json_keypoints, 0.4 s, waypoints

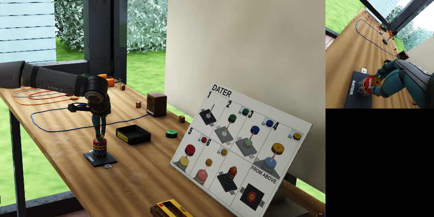R 444 -271 885, 0 -1 -100, 73 68 0, 22, tips 11 21 105, 20 55 105, 5 55 105. Base. Camera -382 -1380 1459, 67 67 -33, 71 -70 4
{"arm": {"points": [443.5, -270.7, 1005.3, 428.7, -285.6, 885.3, 459.3, -257.0, 885.2], "thumb": [11.3, 20.7, 104.6], "index": [19.7, 55.2, 105.2], "middle": [4.6, 55.0, 105.3]}, "base": [0.0, 0.0, 0.000]}

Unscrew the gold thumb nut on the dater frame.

{"arm": {"points": [444.1, -270.8, 1006.6, 418.0, -268.4, 886.6, 469.5, -273.4, 886.5], "thumb": [11.8, 17.3, 104.5], "index": [19.7, 61.2, 105.2], "middle": [4.6, 61.3, 105.4]}}
